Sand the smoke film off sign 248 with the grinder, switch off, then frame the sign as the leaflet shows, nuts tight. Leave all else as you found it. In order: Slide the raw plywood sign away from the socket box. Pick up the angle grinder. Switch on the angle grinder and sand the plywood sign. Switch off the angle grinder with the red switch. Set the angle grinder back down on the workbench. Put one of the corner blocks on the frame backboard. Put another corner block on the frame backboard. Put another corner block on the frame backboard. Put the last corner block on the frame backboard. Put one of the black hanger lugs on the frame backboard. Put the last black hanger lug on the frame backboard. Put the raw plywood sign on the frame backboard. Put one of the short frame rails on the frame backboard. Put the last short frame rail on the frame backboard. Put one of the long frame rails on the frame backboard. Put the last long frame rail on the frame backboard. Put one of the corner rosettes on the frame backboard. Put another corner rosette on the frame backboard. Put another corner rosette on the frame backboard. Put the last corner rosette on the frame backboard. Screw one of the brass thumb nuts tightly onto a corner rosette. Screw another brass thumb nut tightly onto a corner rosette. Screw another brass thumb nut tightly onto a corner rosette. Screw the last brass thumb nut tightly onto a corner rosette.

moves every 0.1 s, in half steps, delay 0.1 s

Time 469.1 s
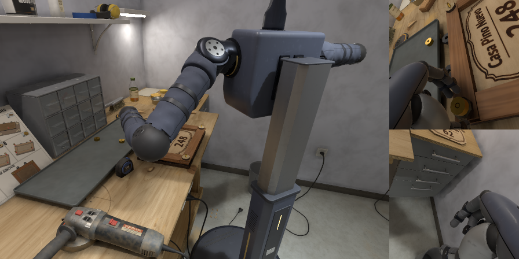C526 R618607586500600500440500580017t515524625i515569626m506544574r491540566l479539560e686527516 L445630463500600500502500400040t516482624i523427625m507426625r490460566l478461560e475569368

hold
L501500504
L499500510
L488500517
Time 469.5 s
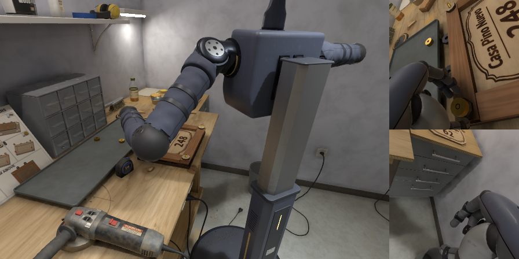C526 R618607586500600500440500580017t515524625i515569626m506544574r491540566l479539560e686527516 L445630464500600500502500400039t516481624i523427625m507426625r490460566l478461560e475569368

L477502524
L479500531
L489500532t500497500
L504498531t500494500
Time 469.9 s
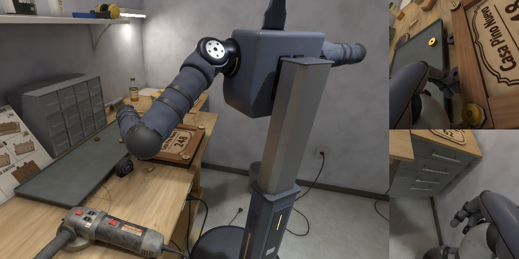C526 R618606586500600500440500580017t515524625i515569626m506544574r491540566l479539560e686527516 L441630469500600500502500400044t514485624i523427625m507426625r490460566l478461560e470571372

L518498527t502493500
L530498517t503492500
L537500504t506494500
L536502489t507498501
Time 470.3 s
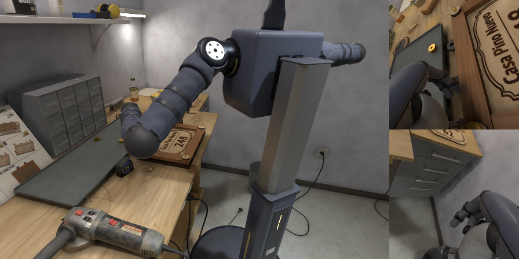C526 R618607586500600500440500580017t515524625i515569626m506544574r491540566l479539560e686527516 L444630474499600500501500400035t510476624i523427625m507426625r490460566l478461560e468573375

L528502476t507502501
L514502467t505506501e528494476
L498502463t503508501e522490478
L483502471t500511501
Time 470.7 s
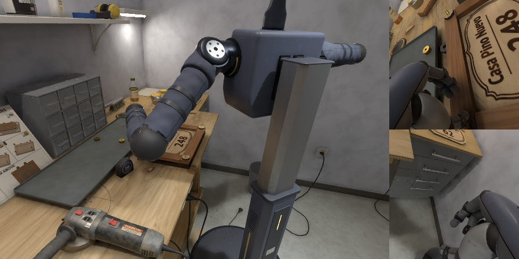C526 R618607586500600500440500580017t515524625i515569626m506544574r491540566l479539560e686527516 L449630470500600500501500400030t520472624i523427625m507426625r490460566l478461560e472572372

L471504479t496511501
L466502494t494509501
L465502509t492505500
L478500522t494500500
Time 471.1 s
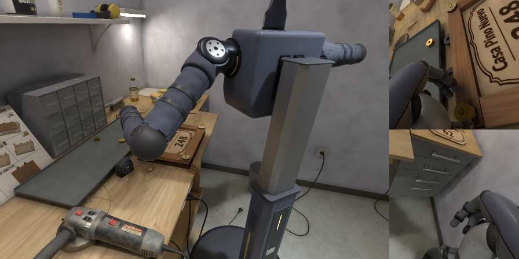C526 R618607586500600500440500580017t515524625i515569626m506544574r491540566l479539560e686527516 L442630467500600500502500400045t517487625i523427625m507426625r490460566l478461560e471570371

L489500530t495497500
L505500529t498496500
L519498526t501494500
L528498516t503494500
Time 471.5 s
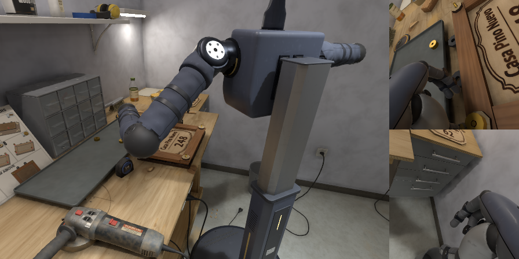C526 R618607586500600500440500580017t515524625i515569626m506544574r491540566l479539560e686527516 L442630472500600500502500400044t510485625i523427625m507426625r490460566l478461560e468572375

L535500504t506494500
L536500487t509496500
L532502475t510501500
L528500476t509506501
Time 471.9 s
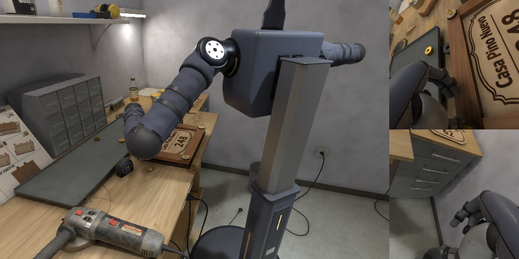C526 R618607586500600500440500580017t515524625i515569626m506544574r491540566l479539560e686527516 L448630473500600501501501400031t512472623i523427625m507426625r490460566l478461560e470573374

L519496481t505509501
L503484491t500505501
L489476494t497502500
L475486474
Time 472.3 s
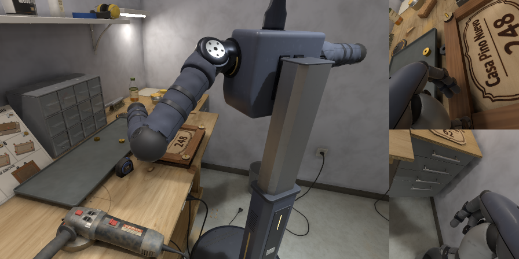C526 R618606585500600500440500580017t515524625i515569626m506544574r491540566l479539560e686527516 L450628470500600501502501400039t518480624i523427625m507426625r490460566l478461560e473572371

L467500456
L476514466t499500500
L492524487
L499518497
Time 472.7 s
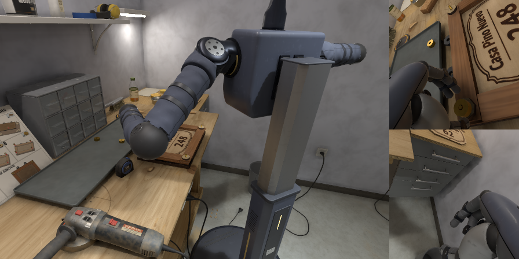C526 R618607586500600500440500580017t515524625i515569626m506544574r491540566l479539560e686527516 L445628463500600500502500400038t516480624i523427625m507426625r490460566l478461560e474568367

L499506502
hold
hold
L501500498500458500500e551540499
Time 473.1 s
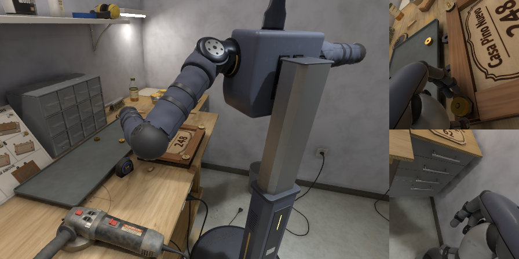C526 R618607586500600500440500580017t515524625i515569626m506544574r491540566l479539560e686527516 L445630463500600500502500400039t515480624i523427625m507426625r490460566l478461560e474568368

L500500500500414500500
L502498501500400500500e632608540
L501498503499398502500
L501498503499396502500e619598595
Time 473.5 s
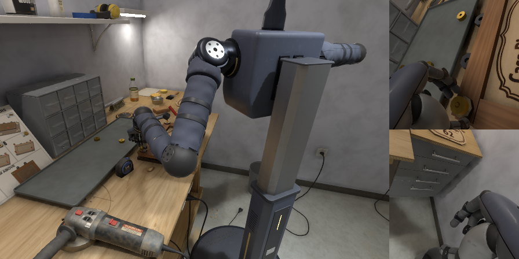C526 R618606585500600500440500580017t515524625i515569626m506544574r491540566l479539560e686528516 L445630463501600500558500419038t515480624i523427625m507426625r490460566l478461560e493583371

L499498502498404499500e569564581
L497500501500440500500e523528544
hold
L499500497
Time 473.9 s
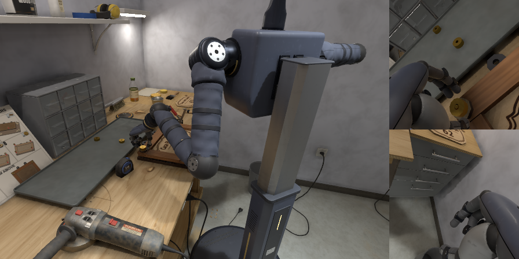C526 R618607586500600500440500580017t515524625i515569626m506544574r491540566l479539560e686527516 L445630463500600501592500462038t515480624i523427625m507426625r490460566l478461560e510598386

hold
hold
hold
L499502502t500492500i500508500m500508500
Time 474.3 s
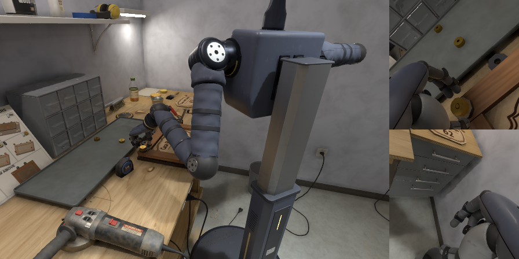C526 R618607586500600500440500580017t515524625i515569626m506544574r491540566l479539560e686527516 L445630463500600501592500462038t515480624i523427625m507426625r490460566l478461560e510598386

Lt500489500i500512500m500511500
L500502500t500489500i500512500m500511500
Lt500495500i500506500m500510500
Lt500499500i500501500m499500500
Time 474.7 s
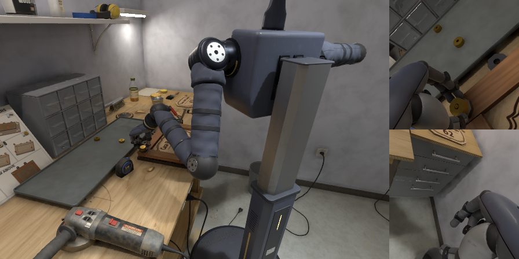C526 R618607586500600500440500580017t515524625i515569626m506544574r491540566l479539560e686527516 L445630463500600501592500462021t515473625i524437626m507437626r490460566l478461560e510598386

Lt501487496i499507497m499505497r500500499l501500499
L500500500498506499500t502475491i498512495m499510494r500500497l501500497
L500500500500544500500t503472489i498513495m500512494
L500500500500584500500t503472489i498515495m500513494r500500497l501500497
L499500497500600500500t503471489r500500497l501499497
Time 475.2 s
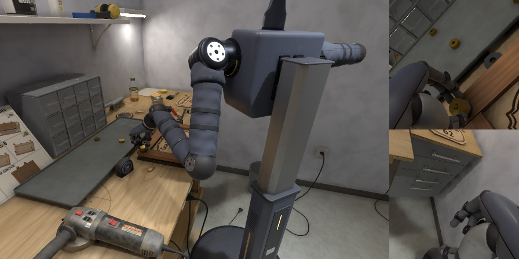C526 R618607586500600500440500580017t515524625i515569626m506544574r491540566l479539560e686527516 L445631463500600500581500442018t516471624i524438625m506437624r490460563l479461557e500589376

L498500499503602499500t503469488i497516495m499515494
L500500500503596499500t502470488i497516494r500500497l500500498
L500500500500588500500r500500497l500500498
L500500500500584500500l500500498e385394521
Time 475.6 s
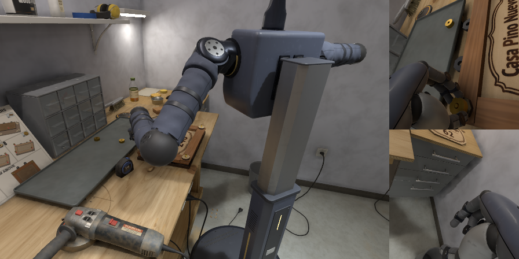C526 R618606585500600500440500580017t515524625i515569626m506544574r491540566l479539560e686527516 L445630463500600500527500404017t517470624i524438625m505437625r490460560l479460554e477568366

L498500499500584500500e415436536
L498500499500584500500t501469487r499499498l500499498e448488539
L497500501500592500500
L497500501501598498500
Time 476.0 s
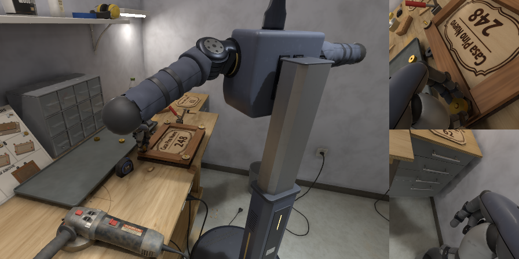C526 R618607586500600500440500580017t515524625i515569626m506544574r491540566l479539560e686527516 L445630463500600500464499407017t517470624i524439625m505438625r490460558l479460552e458554372

L499500502501594498500t499470487r500498499l500499499
L499498502500588500500
L497498501500582500500
L498498499500578500500
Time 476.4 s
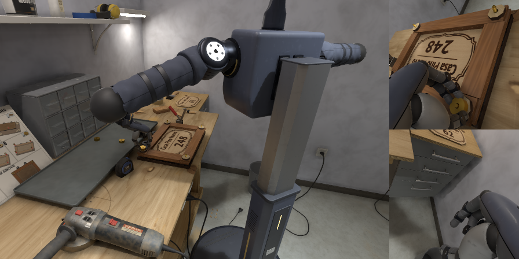C526 R618606586500600500440500580017t515524625i515569626m506544574r491540566l479539560e686527516 L445631463500600500412500452017t518470624i524439625m505438625r490458556l478459551e445552387

L500498500500580500500
L500500500500588500500t497471488i497517494
L500498500499592502500
L498498499499564502500
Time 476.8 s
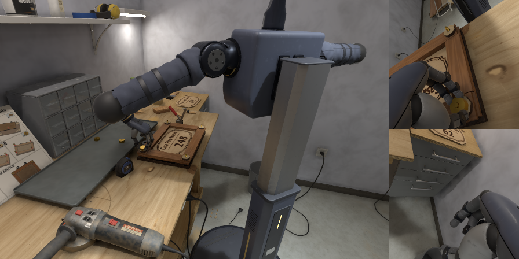C526 R618607586500600500440500580017t515524625i515569626m506544574r491540566l479539560e686527516 L445631463501600501401501513016t519470624i524438625m504438625r490458556l478458551e442560399

Lt494471488m501514493
hold
Lt492472488
Lt497478492i497513495m501512495
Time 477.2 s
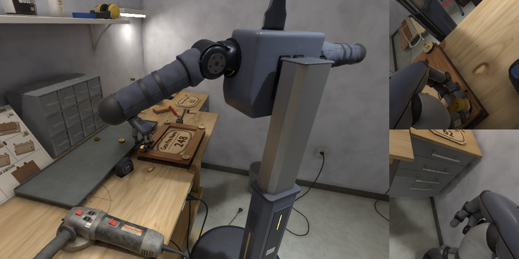C526 R618607586500600500440500580017t515524625i515569626m506544574r491540566l479539560e686527516 L445630463500600500408500540015t521469624i525438625m505438625r490458556l478458551e441563404

Lt497491497i499505498m501505498
L499498502499496502500t500501500i500499500m500499500
L499500502499462502500t499502500i500498500m499498500
L500500500500424500500t499503500i500497500m499497500
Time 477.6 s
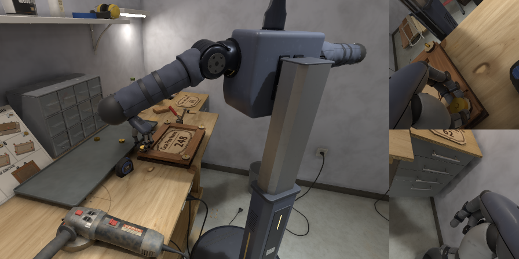C526 R618607586500600500440500580017t515524625i515569626m506544574r491540566l479539560e686527516 L445630463500600500406500535019t522471624i525437626m505436625r490458556l478458551e441563404

L501500498500414500500t499504500i500497500m499497500
L500498500500418500500t497510500i500489500m500491500r500502503l500501501e499438449
L500498500500424500500t496508501i499491500m501492500r500502506l500502505e493424459
L501500503500430500500i499494500r500501505l500501504e506450460
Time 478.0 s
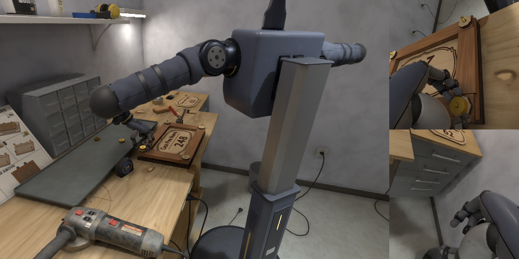C526 R618607586500600500440500580017t515524625i515569626m506544574r491540566l479539560e686527516 L445630463500600500404500473033t519478624i525429626m504429625r490459557l478459551e442553393

L501502503503434499500t497501500m502499500r500500503l501501506e534504446
L501500498503446499500m501500500r500500502
L499500496500472500500r500500502l501501504
Lr500500502l500500502
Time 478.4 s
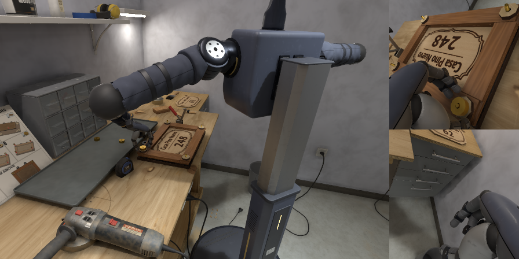C526 R618607586500600500440500580017t515524625i515569626m506544574r491540566l479539560e686527516 L445630463501600500425501434039t516480624i524426626m506426625r490459562l479461558e446549383

Lr500500502
L499500502r500500502
L500500500t499493500i500508500m500508500r500500502
Lt499489500i500513500m500512500
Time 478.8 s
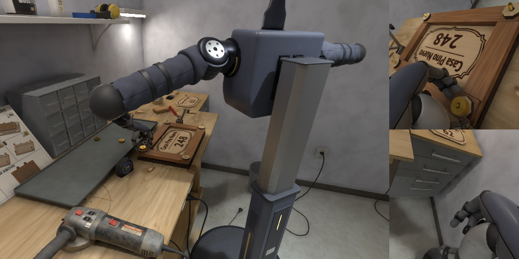C526 R618607586500600500440500580017t515524625i515569626m506544574r491540566l479539560e686527516 L445630464500600500425500434039t516480624i524426626m506427625r490459565l478461559e447549382

L501502498t500489500i500513500m500512500
Lt500490500i500507500m500505500
Lt501497499i499503499m500503499
L500502500t502485495i498508497m500508496r500500498l501500498
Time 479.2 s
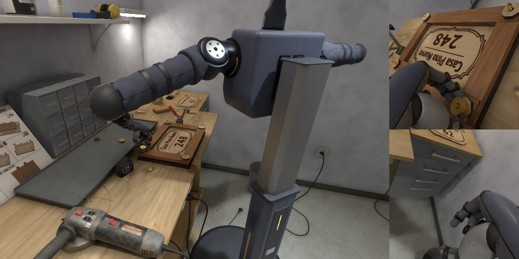C526 R618607586500600500440500580017t515524625i515569626m506544574r491540566l479539560e686527516 L445630463500600500425500434020t515472625i525437626m506436626r490459566l478461559e447549382

Lt503473489i497514494m499514493r500500497
Lt503469487i497516494m499515493l501500497
Lt503469487i497517494m499516493r500500497
Lr500500497l500500498
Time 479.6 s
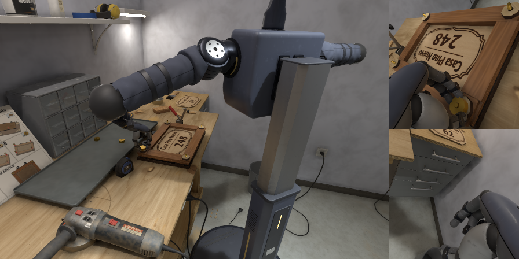C526 R618607586500600500440500580017t515524625i515569626m506544574r491540566l479539560e686527516 L445631463500600500425500434018t515470624i524437625m505437625r490460563l479461557e447549382

Ll500500498
Lr500500497l500500498
hold
L499500502500514500500r500499497l500499498
L499500502500544500500
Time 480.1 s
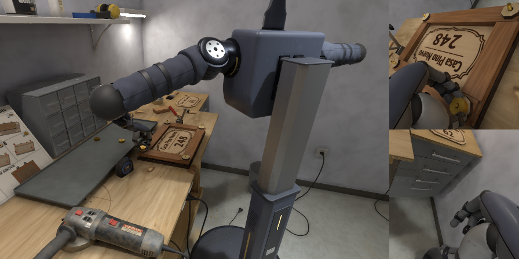C526 R618607586500600500440500580017t515524625i515569626m506544574r491540566l479539560e686527516 L445631463500600500425500434017t515470624i524438626m505438625r490460559l479461554e447549382

L500500500499566502500e475512546
L500500500500574500500m501513494r499499498l500499498
L501500498500580500500t496470487
L501500496500584500500
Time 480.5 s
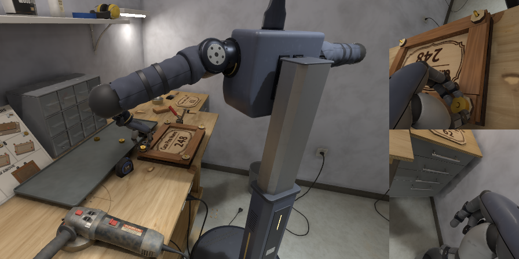C526 R618607586500600500440500580017t515524625i515569626m506544574r491540566l479539560e686527516 L445631464500600500404500472016t522470624i523437626m505440624r490459557l479459552e442552392

L499500496500592500500t490470488i498519493r500498499
L497500497499582502500t487471488l500499500
L497500497497544501500
Lt484471488
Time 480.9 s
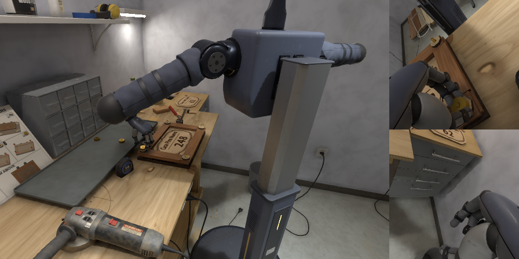C526 R618607586500600500440500580017t515524625i515569626m506544574r491540566l479539560e686527516 L446631464500600501408500538015t526469623i524437626m505441624r490457556l478458551e441563404

L497500497500504500500
Lt482472488i496518493
L499500497499500502500
hold
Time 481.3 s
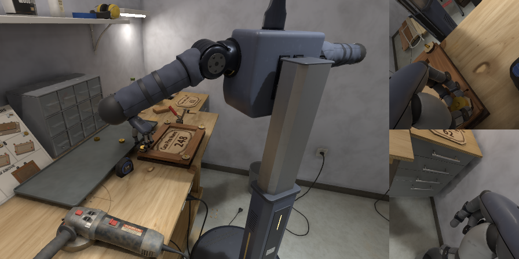C526 R618607586500600500440500580017t515524625i515569626m506544574r491540566l479539560e686527516 L446631464501600501409501540014t526468623i525437626m504440624r490457556l478458551e441563404

hold
Lt491482494i498511497m501508497
Lt498497499i500502499m500501499
Lt500501500i500499500m500499500
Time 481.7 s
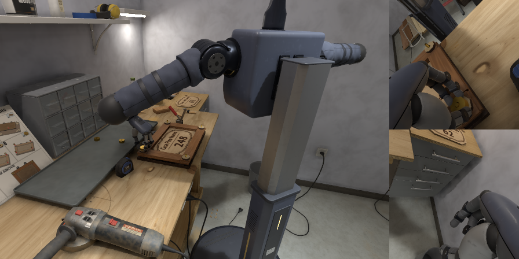C526 R618607586500600500440500580017t515524625i515569626m506544574r491540566l479539560e686527516 L446631464500600501408500539015t526468624i525436626m504440625r490457556l478458551e441563404

Lt500503500i500497500m500497500
Lt499504500i500496500m500497500
Lt497506500i500493500m500494500r500501501l500501501
Lt493509500i499492499m501488500r500501502l501502504
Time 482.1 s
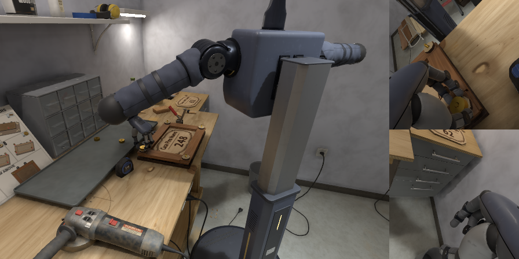C526 R618607586500600500440500580017t515524625i515569626m506544574r491540566l479539560e686527516 L445631463500600500408500540022t526472624i525433626m504436625r490457556l478458551e441563404

Lt492508500m502489500r500502506l500501503
Lt493505501m502494501r500501504l501502505
Lm501499500r500502506l500500503
Lt497500500m501501500r500501505l500500503
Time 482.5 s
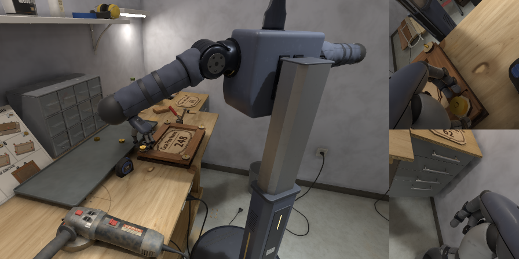C526 R618607586500600500440500580017t515524625i515569626m506544574r491540566l479539560e686527516 L445631463500600500408500540040t517480624i524426625m506425625r490459561l478460556e441563404

Lt498500500l500500502
Lr500500502
Lr500500501
Ll501500501
Lt500498500l501501501
Lt500493499i499503500m500503500r500500499
L500496500t500498500i499500500m500501500r500500501
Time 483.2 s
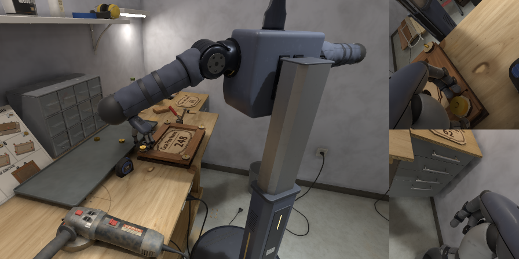C526 R618607586500600500440500580017t515524625i515569626m506544574r491540566l479539560e686527516 L445631464500600500408500540038t515480624i524426625m507426625r490460566l479461559e441563404

L500484500t500493499i500504500m500504499r500500499l500500499
L500470500t500503500i501500500m500499500r500500501l500500501
L501452498
L499452504500496500500m500498501l500500501
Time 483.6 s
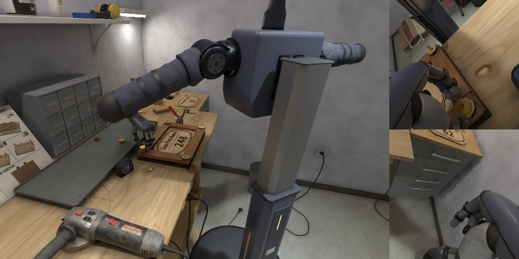C526 R618607586500600500440500580017t515524625i515569626m506544574r491540566l479539560e686527516 L445626464500600500408500540032t515476624i524428625m507428625r490460566l479461559e440561404

L496474518500482500500i500499500
L495496532500470500500
L494504536498468499500
L492502535500466500500
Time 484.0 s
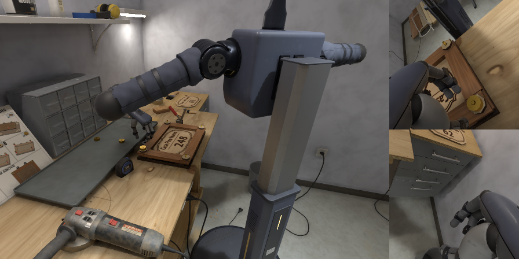C526 R618607586500600500440500580017t515524625i515569626m506544574r491540566l479539560e686527516 L445621468500600500403500525037t515479624i524427625m507427625r490460566l478461560e440559404

L494500536500464500500
L496498537500464500500
L495496539502464501500
L492496540502464501500
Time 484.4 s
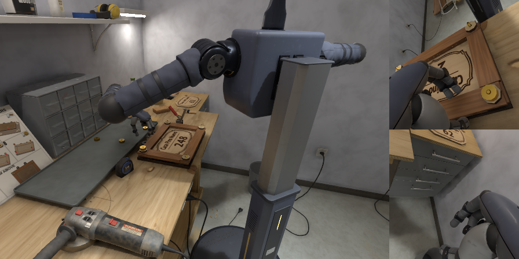C526 R618607586500600500440500580017t515524625i515569626m506544574r491540566l479539560e686527516 L443621476500600500400500498037t515479624i524427625m507427625r490460566l478461560e440563406

L492498540500462500500
L493498538500462500500
L493498538502464501500
L493498538502464501500
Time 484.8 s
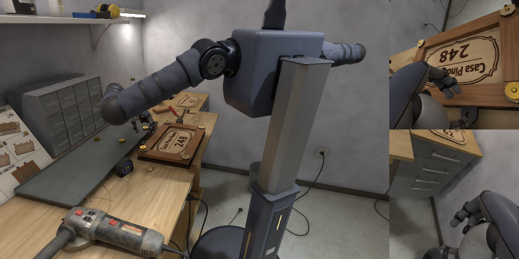C526 R618607586500600500440500580017t515524625i515569626m506544574r491540566l479539560e686527516 L442620485500600500405500470037t515479624i524427625m507427625r490460566l478461560e441565408

L495498539500464500500
L495498539500462500500
L493500538502462501500
L493500538502464501500
